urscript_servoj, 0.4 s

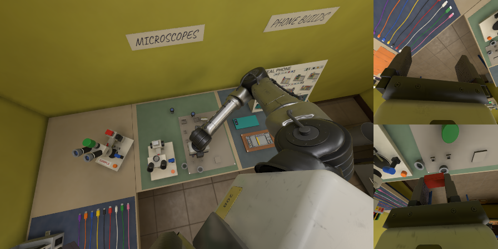R joints 41 51 -97 129 43 -69 123, 234 -171 916, -9 15 -98, -63 -77 -6, 35. L joints 62 85 -74 136 80 -83 51, 325 375 1142, 0 0 -100, 0 -100 0, 94. Torso joints 522. Base. Head -50 69. Camera 196 -43 1646, 23 -28 -93, -77 -64 0
servoj([0.7155, 0.8943, -1.6867, 2.2436, 0.7499, -1.2014, 2.1430]) # right
rq_move(161) # right
servoj([1.0761, 1.4905, -1.2890, 2.3714, 1.3912, -1.4520, 0.8860]) # left
rq_move(0) # left
set_torso([0.522])
set_base([0.000, 0.000, 0.0000])
set_head([-0.8725, 1.1996])

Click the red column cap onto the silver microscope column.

servoj([0.8931, 0.7248, -1.5908, 2.0789, 1.0655, -1.2962, 2.0566]) # right
rq_move(253) # right
servoj([1.0753, 1.4909, -1.2897, 2.3708, 1.3908, -1.4504, 0.8853]) # left
set_head([-0.8713, 1.1993])
